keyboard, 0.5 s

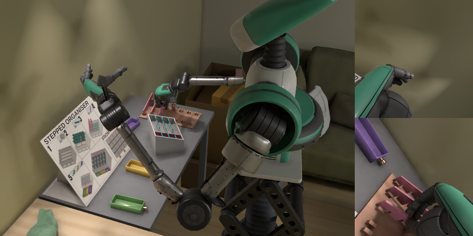R -57 1080 1761, 1 94 35, -95 -10 31, 3, tips 15 37 124, 24 55 126, 6 54 126, -9 40 66, -21 39 60. L -211 587 1158, 26 -17 95, 95 -13 -28, 96, tips 15 12 123, 21 -106 124, 4 -106 125, -13 -107 122, -28 -104 102. Base. Camera 1920, 1 55 84, 100 -1 0

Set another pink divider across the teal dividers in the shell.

R> d1 r22 s1 q3 x3 thumb 2 16 -7 index -2 -7 -4 middle -1 -6 -4 ring 0 0 -2 little 0 0 -3
